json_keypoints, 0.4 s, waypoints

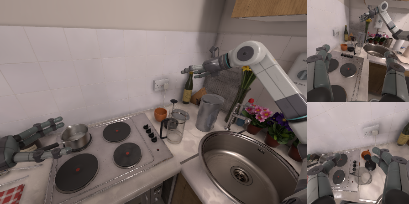R 555 -486 418, 84 19 -51, 6 -96 -27, 76, tips 0 -51 146, 12 42 147, -12 42 147. L 461 66 330, 20 -98 -7, -98 -21 6, 126, tips 0 75 145, 12 -74 147, -12 -74 147. Camera 118 -44 600, 76 -41 -51, -46 -89 3
{"right": {"points": [454.8, -509.2, 479.6, 552.4, -439.7, 431.2, 558.0, -532.1, 405.3], "thumb": [0.0, -51.2, 145.8], "index": [11.5, 42.0, 146.8], "middle": [-11.5, 42.0, 146.8]}, "left": {"points": [436.3, 183.1, 338.7, 389.3, 50.8, 334.6, 531.9, 81.1, 325.5], "thumb": [0.0, 75.2, 145.4], "index": [11.5, -74.1, 146.5], "middle": [-11.5, -74.1, 146.5]}}

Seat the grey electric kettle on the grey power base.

{"right": {"points": [485.6, -544.8, 475.1, 578.0, -501.1, 399.2, 563.0, -583.2, 381.5], "thumb": [0.0, -48.9, 145.8], "index": [11.5, 38.4, 146.8], "middle": [-11.5, 38.4, 146.8]}, "left": {"points": [436.4, 183.4, 338.6, 389.4, 51.1, 334.6, 532.0, 81.3, 325.5]}}
